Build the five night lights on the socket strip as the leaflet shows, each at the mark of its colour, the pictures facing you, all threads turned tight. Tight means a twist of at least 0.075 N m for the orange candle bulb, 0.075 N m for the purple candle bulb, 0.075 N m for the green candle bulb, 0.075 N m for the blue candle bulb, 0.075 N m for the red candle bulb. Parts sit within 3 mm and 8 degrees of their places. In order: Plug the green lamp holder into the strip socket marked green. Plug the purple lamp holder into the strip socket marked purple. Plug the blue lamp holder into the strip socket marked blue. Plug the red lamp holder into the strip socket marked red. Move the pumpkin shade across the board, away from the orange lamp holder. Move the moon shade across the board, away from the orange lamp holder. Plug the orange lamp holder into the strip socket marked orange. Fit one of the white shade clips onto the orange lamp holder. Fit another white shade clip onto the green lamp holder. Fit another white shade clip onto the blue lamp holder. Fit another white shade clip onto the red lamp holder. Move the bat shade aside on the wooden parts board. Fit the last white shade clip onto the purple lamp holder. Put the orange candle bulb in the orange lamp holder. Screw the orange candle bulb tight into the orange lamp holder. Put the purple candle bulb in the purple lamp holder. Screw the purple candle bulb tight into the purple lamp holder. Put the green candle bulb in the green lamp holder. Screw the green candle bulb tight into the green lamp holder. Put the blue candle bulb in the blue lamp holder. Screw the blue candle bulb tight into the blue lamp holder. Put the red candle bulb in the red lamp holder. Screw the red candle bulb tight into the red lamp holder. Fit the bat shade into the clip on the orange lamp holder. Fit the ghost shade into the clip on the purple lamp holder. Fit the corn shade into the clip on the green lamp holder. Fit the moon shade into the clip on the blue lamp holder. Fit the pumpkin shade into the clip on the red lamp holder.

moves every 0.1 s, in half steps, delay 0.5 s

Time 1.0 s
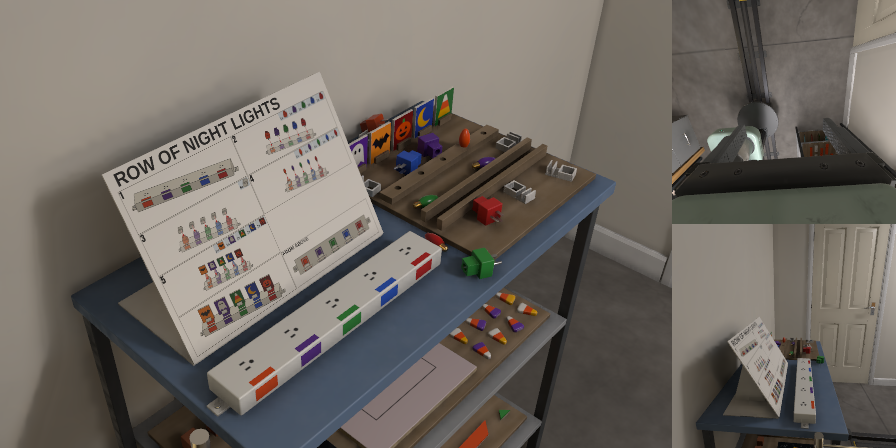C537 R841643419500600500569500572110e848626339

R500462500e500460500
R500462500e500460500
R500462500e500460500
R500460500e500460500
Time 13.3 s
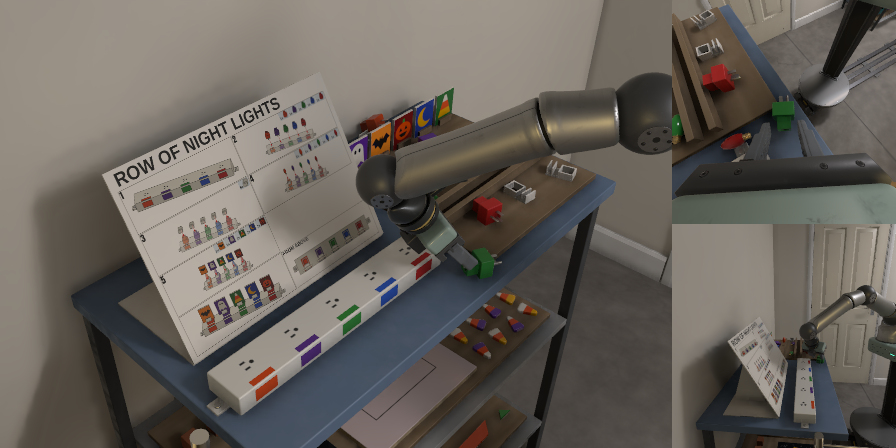C537 R552699492560577521534500406038e597616461

R502504499
hold
hold
R500500500500500500476
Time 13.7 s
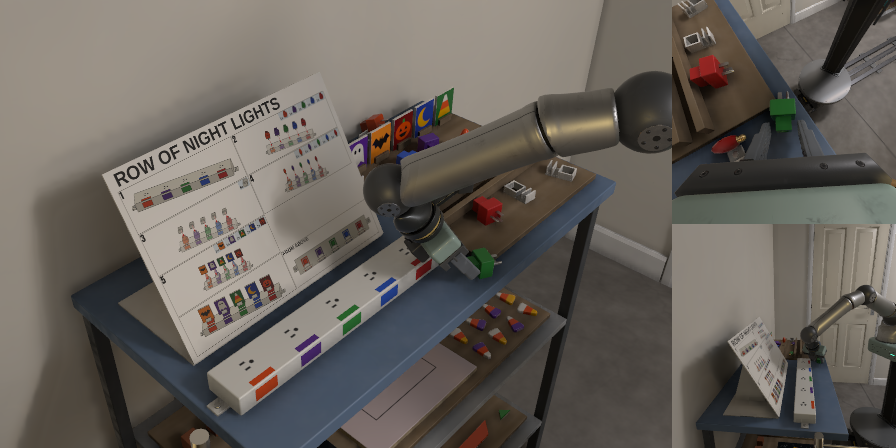C537 R554705492558579521534500406038e597616461

hold
hold
hold
hold
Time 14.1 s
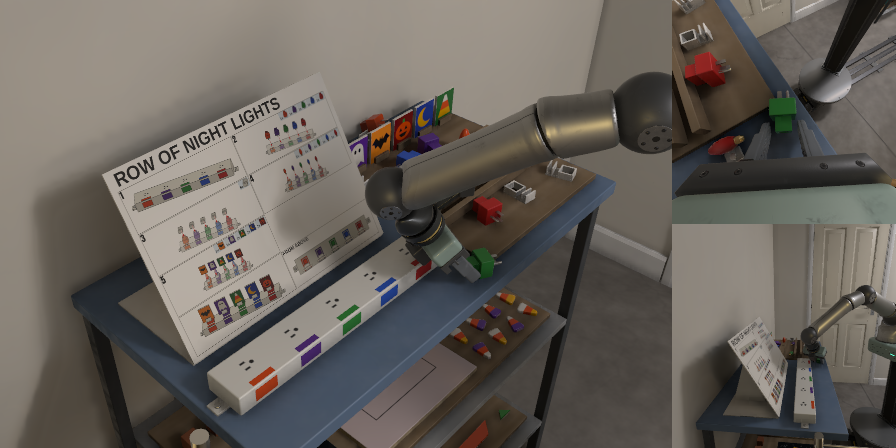C537 R554706492558579521534500406038e597617461

R500500500500500500492
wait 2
R497492499
R496484500498500501500
R491474499495500504500
R486466503489498511500
R485460510480496521500
R484458519472496528500
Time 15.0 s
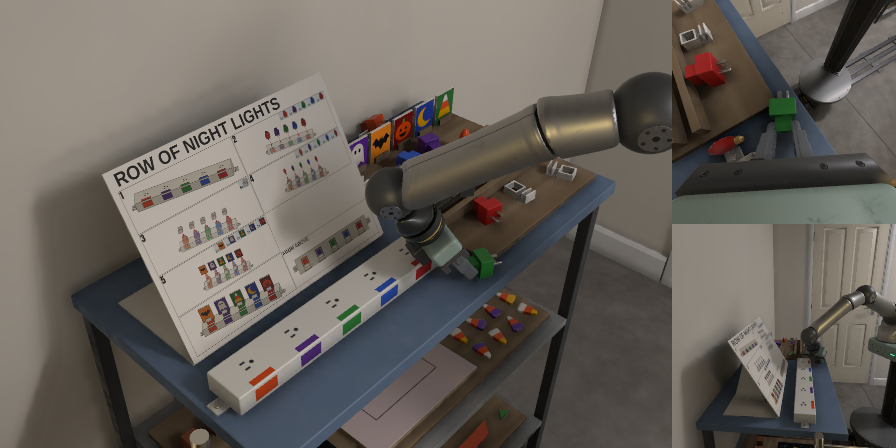C537 R554706492558579521534500406021e597617461

R486462529464494535500
R488468537460490541500
R491472544462490545500
R491474549463490549500
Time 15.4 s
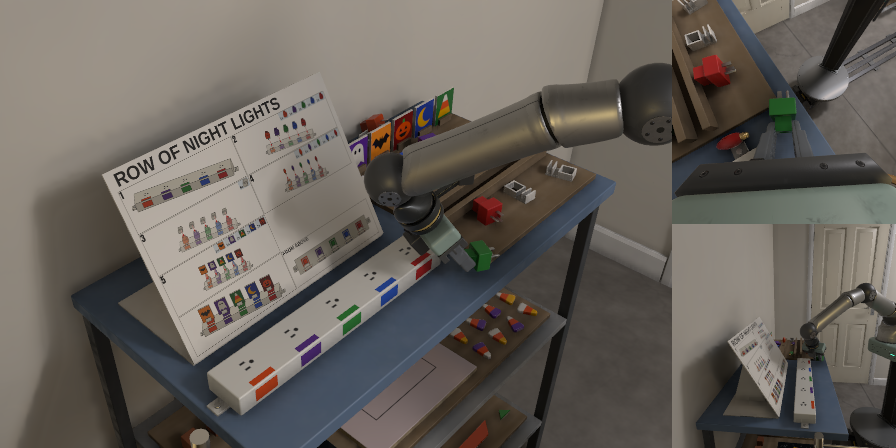C537 R552702492556581519534498406021e598613462

R491474553464488551500
R493474554466488552500
R492478552469490553500
R494480552469490553500
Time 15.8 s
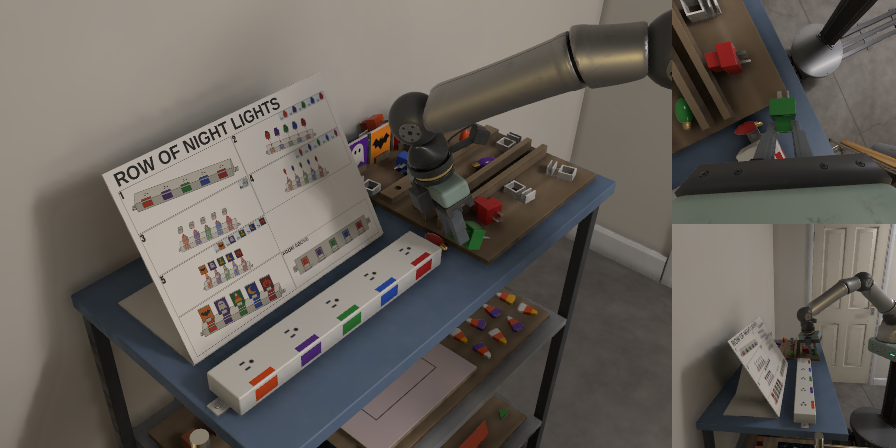C537 R549693498531595497542483411021e608599474

R494484550472492554500e565508595
R494490545474492555500
R496498538478494549500
R496506529482496541500
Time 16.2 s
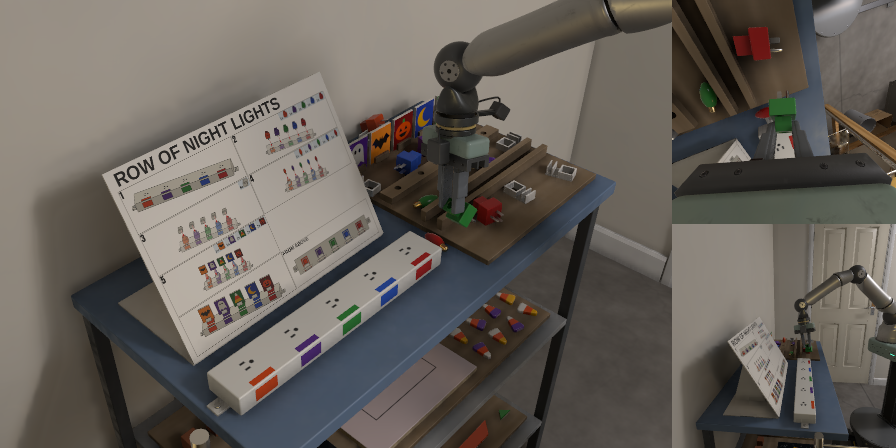C537 R547688508500597475555479419021e622589491

R496508519488498530500
R497508510492498518500
R499506503497498508500
R501504502
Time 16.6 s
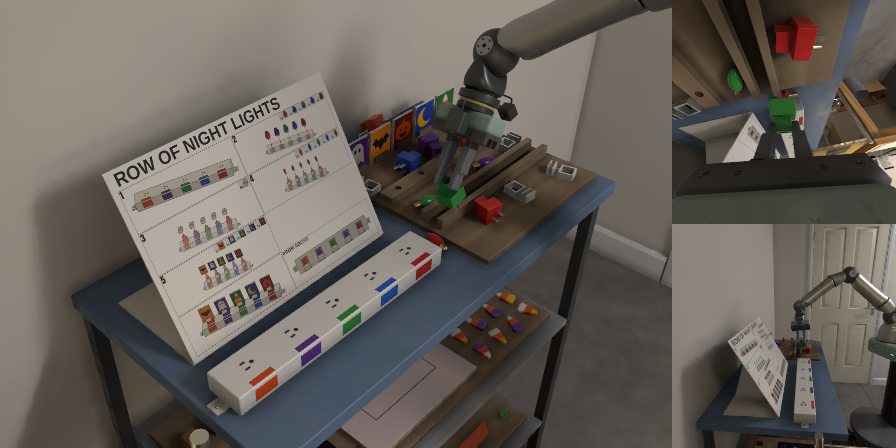C537 R546684519466582454568488428021e635590511

hold
hold
hold
R500504500
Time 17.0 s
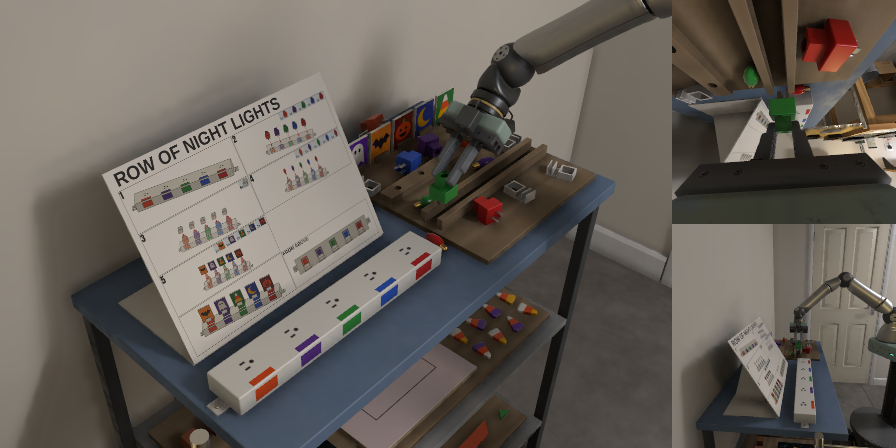C537 R545685525446563444572500431021e642597522

R500510500
R499518498
R499524498
R501526497
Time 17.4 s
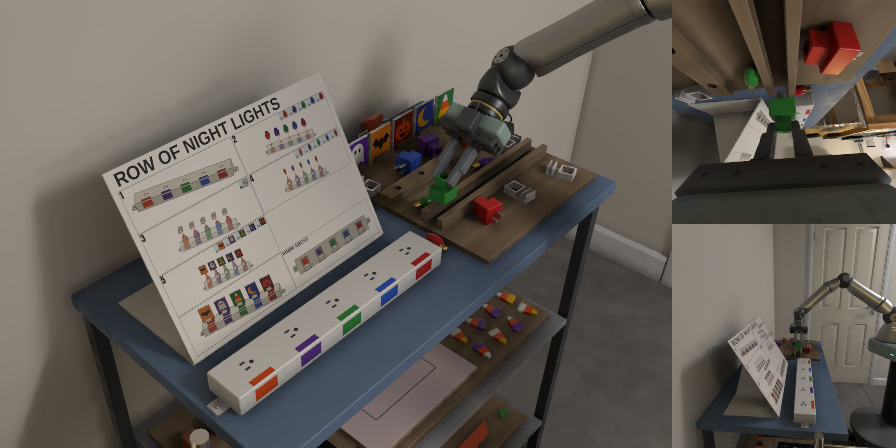C537 R545685525446563444572500431021e642597523

R502522499
R502516499
R500508500
R500508500
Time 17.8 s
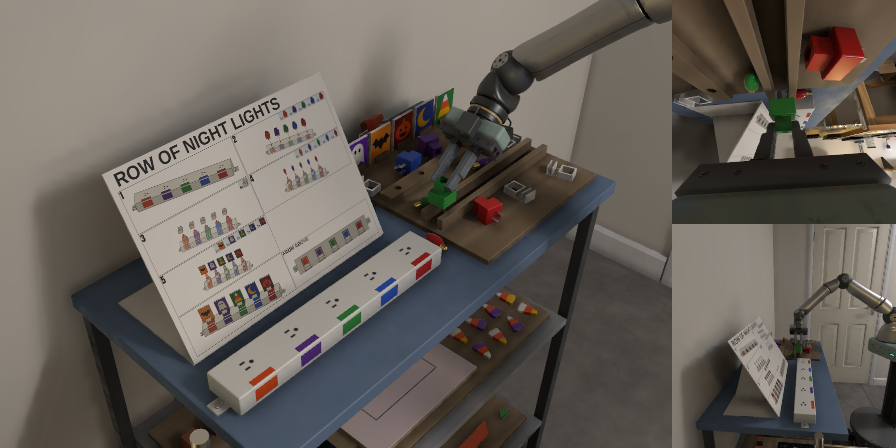C537 R545688525446563444572501431021e641598523

hold
hold
R500500500500500500500
hold
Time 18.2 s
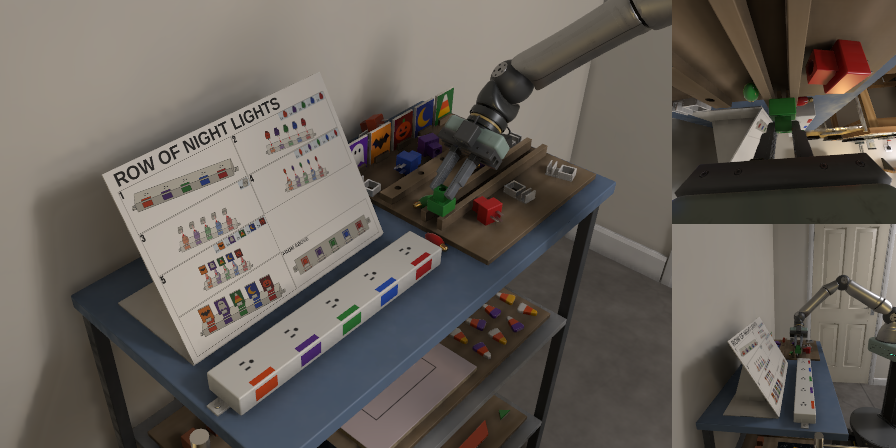C537 R545692525445562444572501431021e641601525

hold
hold
R500500500500500500517
hold
hold
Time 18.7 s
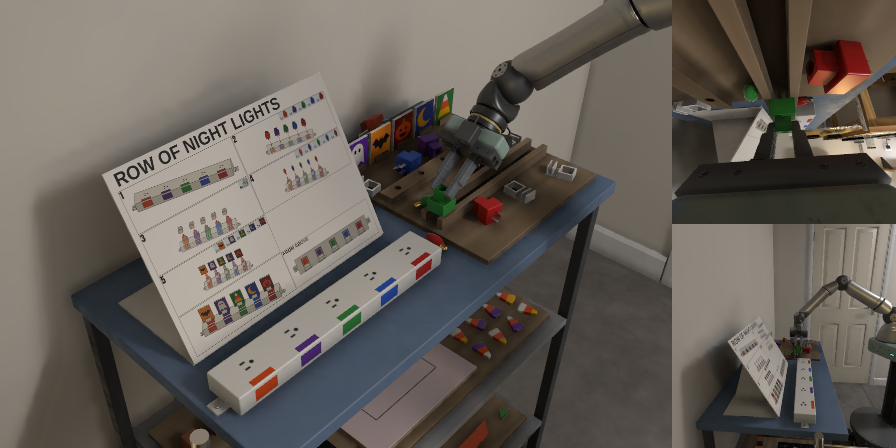C537 R545692525445561443572501431021e641601525

hold
hold
R503498501
R506490504501500497500
R510478509503500497500
